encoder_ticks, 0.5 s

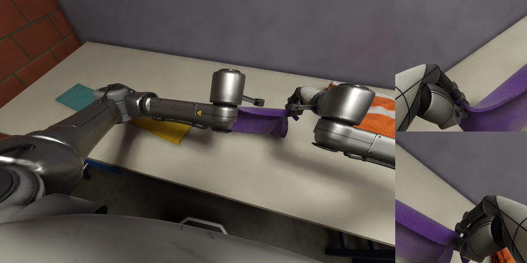R joints 45 66 -60 137 24 -80 82, 576 -230 989, 15 0 -99, 99 0 15, 0, tips 18 46 133, 27 62 136, 6 60 135, -11 54 131. L joints 58 28 -67 124 19 -106 88, 576 -9 989, 15 0 -99, -99 0 -15, 0, tips 19 -50 132, 23 -63 137, 5 -58 134, -11 -54 131. Torso joints 747. Base. Head 12 55. Camera 126 13 1435, 56 12 -82, 21 -98 0
2559,2804,1366,3608,2324,1137,2985,0,18,46,133,27,62,136,6,60,135,-11,54,131,2702,2361,1284,3455,2261,847,3048,0,19,-50,132,23,-63,137,5,-58,134,-11,-54,131,747,0,0,2048,2183,2675

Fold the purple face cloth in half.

2526,2802,1344,3630,2314,1124,2997,0,21,75,118,22,42,127,6,51,131,-11,54,131,2664,2351,1264,3476,2256,830,3064,0,21,-75,118,22,-39,126,6,-50,130,-11,-54,131,747,0,0,2048,2182,2675
